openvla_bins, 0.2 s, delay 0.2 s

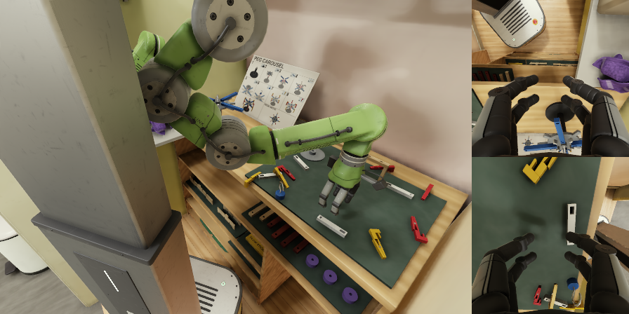R 287 127 656, 0 80 60, -75 40 -53, 49, tips 18 -32 147, 18 32 147, -18 32 146, -18 -32 147. L -245 -157 886, 9 75 65, -62 -47 63, 38, tips 18 27 147, 18 -27 147, -18 -27 147, -18 27 147. Base. Camera 558, 0 -80 -60

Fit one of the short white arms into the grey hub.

124 139 128 127 127 127 98 128 128 128 128 128 128 128 128 128 128 128 128 128 128 128 128 128 128 76 128 128 128 128 128 128 128 128 128 128 128 128 128 128 128
